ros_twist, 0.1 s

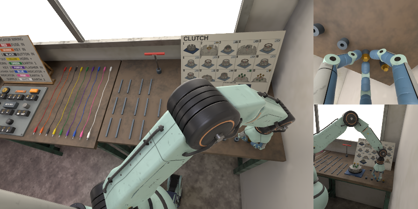R 276 -449 29, 0 0 -100, 2 -100 0, 19, tips 0 -17 146, 15 9 146, -15 9 146. Base. Camera 21 -212 810, 45 23 -87, 15 -97 -18

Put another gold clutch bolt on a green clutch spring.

twist: {linear: {x: 0.001, y: 0.000, z: -0.005}, angular: {x: 0.00, y: 0.00, z: 0.00}}
gripper: {position: 0.014}
thumb: {thumb_x: 0.000, thumb_y: 0.044, thumb_z: -0.001}
index: {index_x: -0.023, index_y: -0.017, index_z: -0.001}
middle: {middle_x: 0.041, middle_y: -0.020, middle_z: 0.000}
cmd_vel: {linear: {x: 0.000, y: 0.000}, angular: {z: 0.00}}
